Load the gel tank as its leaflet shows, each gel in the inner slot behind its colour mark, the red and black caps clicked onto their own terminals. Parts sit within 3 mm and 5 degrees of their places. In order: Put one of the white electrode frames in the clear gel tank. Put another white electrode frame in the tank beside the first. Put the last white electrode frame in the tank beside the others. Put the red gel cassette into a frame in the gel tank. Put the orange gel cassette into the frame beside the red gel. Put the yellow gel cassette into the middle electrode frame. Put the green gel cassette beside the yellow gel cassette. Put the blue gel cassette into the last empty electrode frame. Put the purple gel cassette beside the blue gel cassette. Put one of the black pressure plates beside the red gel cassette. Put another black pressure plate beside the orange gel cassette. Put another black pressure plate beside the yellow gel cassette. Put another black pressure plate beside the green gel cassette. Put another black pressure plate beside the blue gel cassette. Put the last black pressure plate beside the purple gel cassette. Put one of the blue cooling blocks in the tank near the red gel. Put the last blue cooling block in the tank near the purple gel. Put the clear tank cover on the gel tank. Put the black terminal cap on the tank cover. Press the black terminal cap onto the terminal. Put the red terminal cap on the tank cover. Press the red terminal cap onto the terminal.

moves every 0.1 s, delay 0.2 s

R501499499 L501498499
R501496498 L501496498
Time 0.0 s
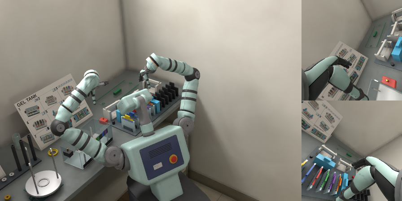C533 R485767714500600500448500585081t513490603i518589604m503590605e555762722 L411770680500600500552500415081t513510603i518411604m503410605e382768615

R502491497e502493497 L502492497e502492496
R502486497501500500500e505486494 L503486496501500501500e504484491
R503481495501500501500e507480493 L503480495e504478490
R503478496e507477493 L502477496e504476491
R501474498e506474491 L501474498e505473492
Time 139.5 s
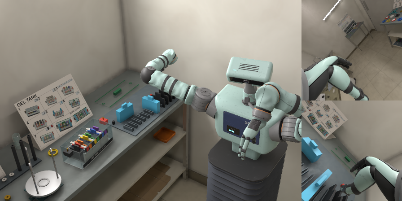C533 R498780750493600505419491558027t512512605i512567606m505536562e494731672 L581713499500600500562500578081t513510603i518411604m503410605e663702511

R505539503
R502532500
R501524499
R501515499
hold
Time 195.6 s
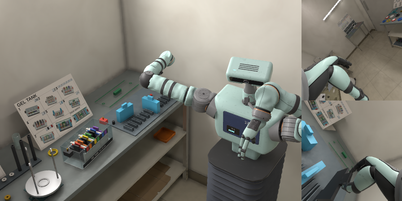C533 R497783756503598519417492555019t512517605i512561605m505538553e491738670 L581714499500600500562500578081t513510603i518411604m503410605e663702511

R464494464499498500500
R464494464
R465494464
R465494464500499501500
R465494464500498501500
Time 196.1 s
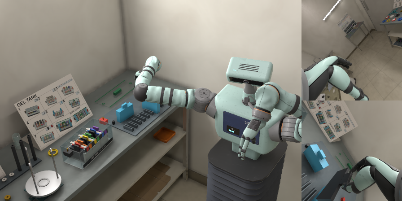C533 R476780734503598519416492553019t512517605i512561605m505538553e485742645 L581714499500600500562500578081t513510603i518411604m503410605e663702511

R465494464
R464494464499499500500
R464494464499498500500
R465494464
R465494464500499501500
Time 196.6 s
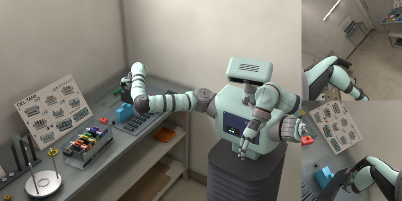C533 R456778713502598519415492552019t512517605i512561605m505538553e486746624 L581714499500600500562500578081t513510603i518411604m503410605e663702512

R465494464
R465493464500499500500
R465493464500498500500i502488497
R464494464
R465494465500499501500
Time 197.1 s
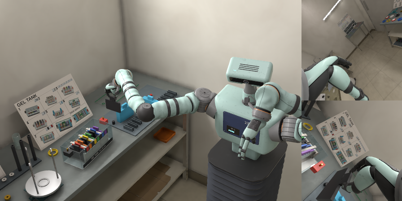C533 R439776693502598519414492550019t512517605i512561605m505538553e490748611 L581714499500600500562500578081t513510603i518411604m503410605e663702512

R468496468500498501500
R472501472
R481510481
R491517490
R498516496
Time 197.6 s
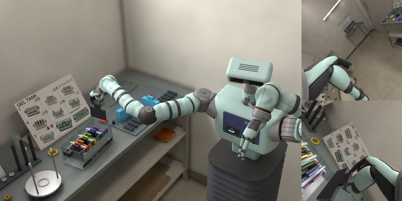C533 R418774672502598520412492548020t512517605i513560605m505538553e492749608 L581714499500600500562500578081t513510603i518411604m503410605e663702512

R501511500
hold
R502499500
hold
hold
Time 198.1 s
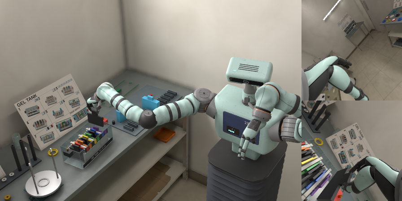C533 R415782669501598520412492547020t512517605i513560605m505538553e492754607 L581714499500600500562500578081t513510603i518411604m503410605e663702512

hold
R501500500499501499500
R501502500498502498500
R501508500499501498500
R501513501
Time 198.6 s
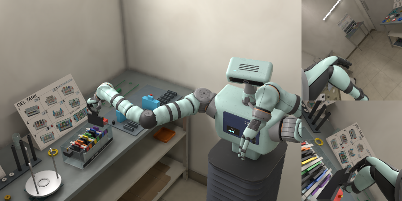C533 R415782669502598519413492548020t512517605i513560605m505538553e492754607 L581714499500600500562500578081t513510603i518411604m503410605e663702512

R501516501
R502517500499500500500
R502514500
R502508500
R502506500
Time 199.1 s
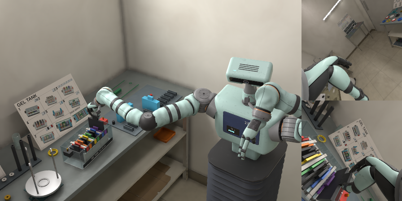C533 R415790669504598518413495549020t512517605i513560605m505538553e492759608 L581714499500600500562500578081t513510603i518411604m503410605e663702512

R502505500
R501503500
hold
Rt502513497i501491498
hold
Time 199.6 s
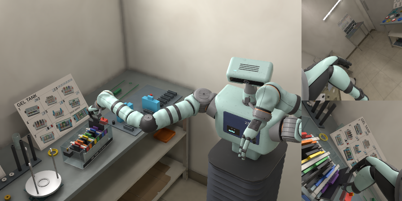C533 R416795669504598518413495549020t512516605i513559605m505538553e492761608 L581714499500600500562500578081t513510603i518411604m503410605e663702512

R501499501
R501495501
R500491501
R501489500
R502490500
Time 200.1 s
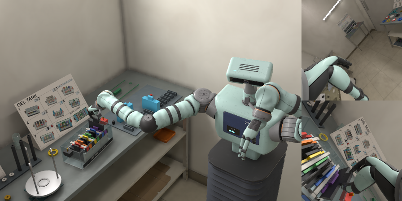C533 R415794669504598518413495549020t513517605i513560605m505538553e492761608 L581714499500600500562500578081t513510603i518411604m503410605e663702512

hold
R502496500
hold
hold
R501498501499499499500
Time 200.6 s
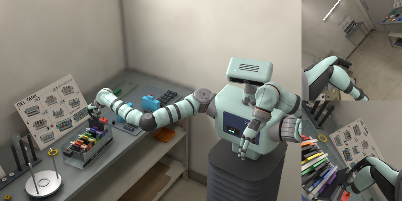C533 R415791669504598517413495549020t513517604i513560605m505538553e492759608 L581714499500600500562500578081t513510603i518411604m503410605e663702512

R502498502499498498500
R502498501499498499500
hold
hold
hold
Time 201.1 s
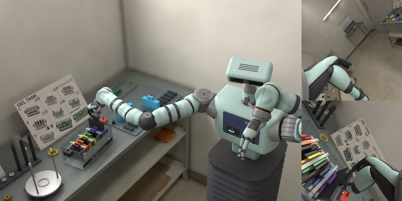C533 R415791669506598516412497547020t513517604i513560605m505538553e491758609 L581714499500600500562500578081t513510603i518411604m503410605e663702512

hold
hold
hold
hold
hold
R502498501
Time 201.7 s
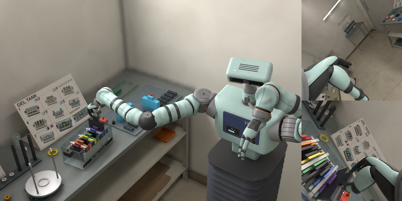C533 R415791669506599516412497547020t513517604i513560605m505538553e491758609 L581714499500600500562500578081t513510603i518411604m503410605e663702512

hold
Rt499512498i501489498
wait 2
R502499500501500499500
R501501500503500499500
R501503500
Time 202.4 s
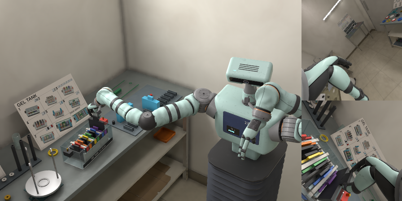C533 R415791669506599516412497547019t512517604i513561605m505538553e491758609 L581714499500600500562500578081t513510603i518411604m503410605e663702512

R502504500501500499500
R502505500
R501505500t502511498
hold
hold
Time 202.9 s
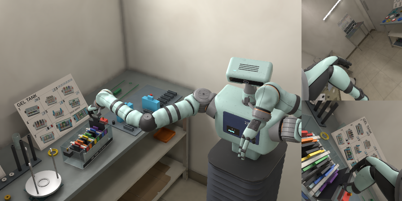C533 R416794669507598519412497547019t511517604i513561605m505538553e492761609 L581714499500600500562500578081t513510603i518411604m503410605e663702512

hold
hold
R501495500
R502491500
R502490501
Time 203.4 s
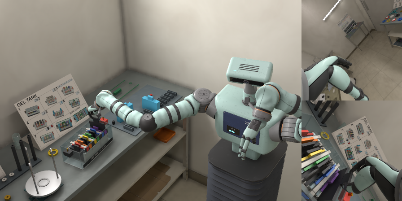C533 R416795669507598519412498547019t511518604i513561605m505538553e492761609 L581714499500600500562500578081t513510603i518411604m503410605e663702512

R501491501
R501493500
hold
hold
hold
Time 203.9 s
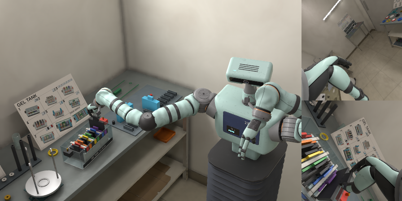C533 R415792669507598519412498547019t513517604i513561605m505538553e492759609 L581714499500600500562500578081t513510603i518411604m503410605e663702512

R502500500500500502500
R503502499501501503500
R503501499501501502500
hold
hold
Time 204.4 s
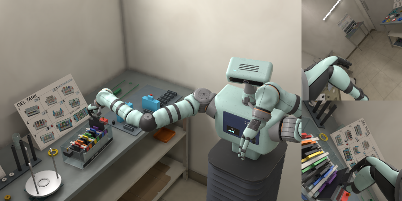C533 R416792669505598520412495547019t513517604i513561605m505538553e492760608 L581714499500600500562500578081t513510603i518411604m503410605e663702512

R501501500
R501503500
R501504500
R501504500
hold
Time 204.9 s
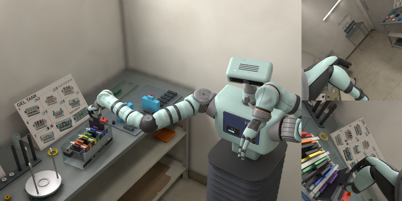C533 R416794669505598520412495548019t513517604i513561605m505538553e493762607 L581714499500600500562500578081t513510603i518411604m503410605e663702512

R502499500
hold
hold
R502507500
R501516500
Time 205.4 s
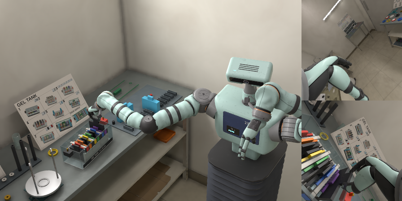C533 R416795669505598520412495548019t513517604i513561605m505538553e493763607 L581714499500600500562500578081t513510603i518411604m503410605e663702512

R501521501
R501523501
R502520501
R502514500t500508498i501491498
R502507500t500503500i500497500
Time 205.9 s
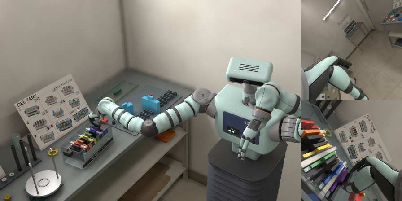C533 R416806669505598520412495548019t513517604i513561605m505538553e493769608 L581714499500600500562500578081t513510603i518411604m503410605e663702512

Rt500499500i500501500
R501498500t500499500i500502500
Rt500498500i500502500
Rt500498500i500502500
Rt500496500i500504500m500500501
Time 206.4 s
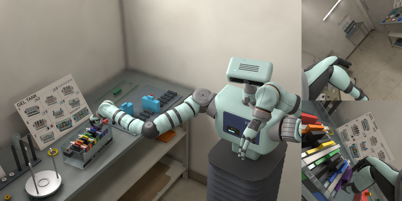C533 R416810669505598520412495548022t512516605i512563605m505538553e494771608 L581714499500600500562500578081t513510603i518411604m503410605e663702512

Rm500499505
Rm500499506
Rm500499506
Rm500500505
R502492501t500497500i500503500
R502479501
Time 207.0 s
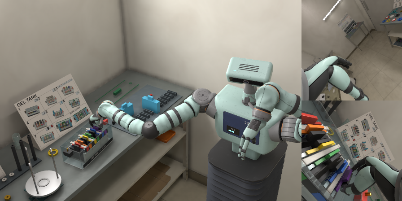C533 R416810669505598520412495548027t512512604i512567605m505536559e494771608 L581714499500600500562500578081t513510603i518411604m503410605e663702512

R502466501
R504455502
R513455510499500501500
R526466522497501503500
R535479530496502504500e499481499
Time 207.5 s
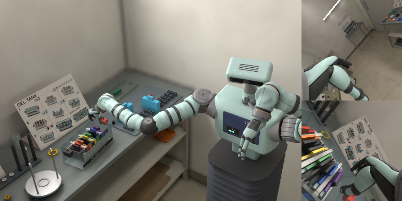C533 R416796669505598520412494548031t512509604i512570605m505537562e493764607 L581714499500600500562500578081t513510603i518411604m503410605e663702512

R538487534496502504500
R540491536496502504500
R540492536496502504500
R540491535497502504500
R540491535497502503500
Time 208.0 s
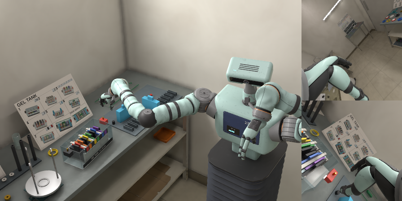C533 R433785686498599512414492550032t512509604i512570605m505537562e491753609 L581714499500600500562500578081t513510603i518411604m503410605e663702512

R540492535496502503500
R540492535496502504500
R540491535496502504500
R540491536496502504500
R540491536496502504500
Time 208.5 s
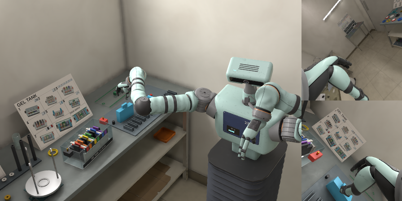C533 R454781706490599505417489554032t512509604i512570605m505537562e487744622 L581714499500600500562500578081t513510603i518411604m503410605e663702512

R541491535496502504500
R540492534496502504500
R540492535496502504500
R540496534496502504500
R538507533496502504500
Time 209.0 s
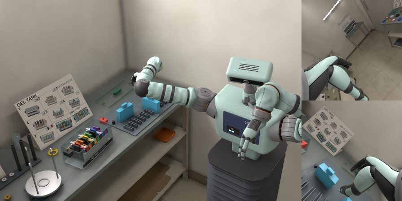C533 R475778726483598497419487558032t512509604i512570605m505537562e487733647 L581714499500600500562500578081t513510603i518411604m503410605e663702511

R531520527497502504500
R520534517
R510541508
R503538502
R501529499
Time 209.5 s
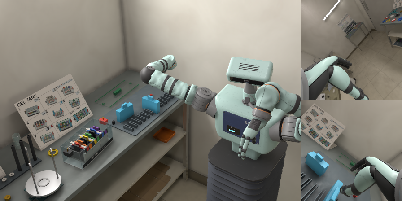C533 R491786743476597491422486561032t512509604i512570605m505537562e494730671 L581713499500600500562500578081t513510603i518411604m503410605e663702511

R502520499
R502512500
R502504501
hold
hold
